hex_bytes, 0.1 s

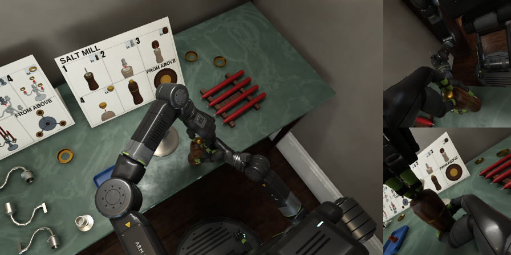R 75 994 352, -93 34 -17, -17 0 98, 38, tips 16 20 124, 25 72 125, 6 74 126, -10 43 56, -22 42 51. L 75 880 353, 0 100 0, -92 0 39, 17, tips 16 -30 124, 24 -62 125, 7 -63 126, -10 -43 56, -22 -42 51. Base. Camera 1055, 5 91 41, 100 -6 0

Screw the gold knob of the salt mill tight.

800800800800800800C22800800800800800800800800800800800800800800800800800800800800800F927F984D8168077DC80D8047D2811800800800800800800800800800
